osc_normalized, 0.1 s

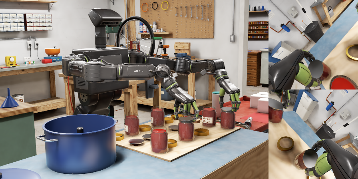R 647 -64 991, 0 0 -100, 97 24 0, 64, tips 15 7 125, 23 86 125, 6 85 125, -10 41 64, -21 40 58. L 696 219 991, -1 0 -100, -96 28 0, 64, tips 15 -6 125, 24 -86 126, 6 -85 125, -10 -40 64, -22 -39 58. Base. Camera 1518 -1282 1383, -69 71 -17, 72 69 -3

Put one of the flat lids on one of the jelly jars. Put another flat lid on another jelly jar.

[0.000, 0.000, 0.000, 0.000, 0.000, 0.000, -0.31, 0.000, 0.000, 0.000, 0.000, 0.000, 0.000, 0.000, 0.000, 0.000, 0.000, 0.000, 0.000, 0.000, 0.000, 0.000, 0.000, 0.000, 0.000, 0.000, 0.000, 0.000, -0.31, 0.000, 0.000, 0.000, 0.000, 0.000, 0.000, 0.000, 0.000, 0.000, 0.000, 0.000, 0.000, 0.000, 0.000, 0.000, 0.000, 0.000, 0.000]
